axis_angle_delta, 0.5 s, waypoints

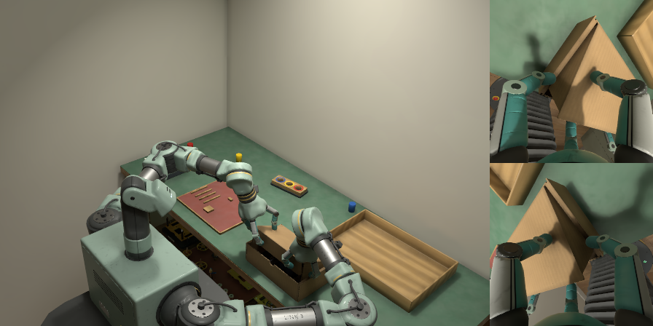R 514 -107 911, 27 21 -94, -90 -29 -33, 62, tips 0 -42 146, 29 17 145, -36 21 146. L 516 89 911, 27 -21 -94, 90 -29 32, 64, tips 0 41 146, 31 -18 145, -36 -22 146. Base. Camera -423 -902 2016, 56 65 -52, 77 -64 2

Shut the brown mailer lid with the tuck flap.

right position: -0.4 -0.2 -1.2; rotation: 0.02 -1.00 0.10 5.5; gripper: 6.2; thumb: 0.0 0.2 0.0; index: 0.3 0.2 0.1; middle: 0.0 -0.2 0.0
left position: -0.3 0.3 -1.2; rotation: -0.06 -0.99 -0.12 5.3; gripper: 5.9; thumb: 0.0 -0.4 0.1; index: 0.0 0.0 0.1; middle: 0.3 0.3 0.0
base: 0.0 0.0 0.0
